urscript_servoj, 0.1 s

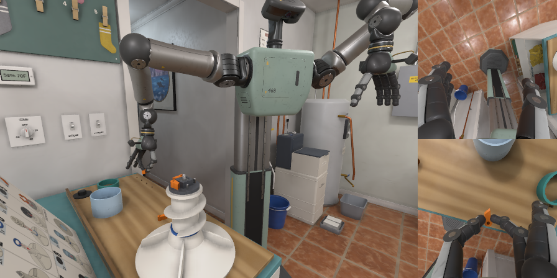R joints 111 66 100 122 69 -13 -145, -23 -576 123, 13 -12 -99, -67 -75 0, 6, tips 0 -12 145, 23 85 143, 0 12 146, -23 87 141. L joints 144 37 -115 131 -69 38 -88, 382 152 412, 0 0 -100, 0 -100 0, 126, tips 0 76 145, 23 -74 147, 0 -74 147, -23 -74 147. Torso joints 919. Base. Camera 856 -541 425, -94 28 -20, 28 96 -1
servoj([1.9334, 1.1526, 1.7412, 2.1267, 1.2077, -0.2331, -2.5306]) # right
rq_move(242) # right
set_thumb([0.000, -0.012, 0.145]) # right
set_index([0.023, 0.085, 0.143]) # right
set_middle([0.000, 0.012, 0.146]) # right
set_ring([-0.023, 0.087, 0.141]) # right
servoj([2.5169, 0.6382, -2.0048, 2.2850, -1.2055, 0.6670, -1.5352]) # left
rq_move(0) # left
set_thumb([0.000, 0.076, 0.145]) # left
set_index([0.023, -0.074, 0.147]) # left
set_middle([0.000, -0.074, 0.147]) # left
set_ring([-0.023, -0.074, 0.147]) # left
set_torso([0.919])
set_base([0.000, 0.000, 0.0000])

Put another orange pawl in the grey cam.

servoj([1.9345, 1.0000, 1.7286, 2.2281, 1.2370, -0.1992, -2.6270]) # right
rq_move(255) # right
set_thumb([0.000, 0.000, 0.139]) # right
set_middle([0.000, -0.007, 0.138]) # right
set_ring([-0.023, 0.087, 0.142]) # right
servoj([2.5173, 0.6394, -2.0043, 2.2859, -1.2050, 0.6676, -1.5348]) # left
set_base([0.000, 0.000, 0.0004])
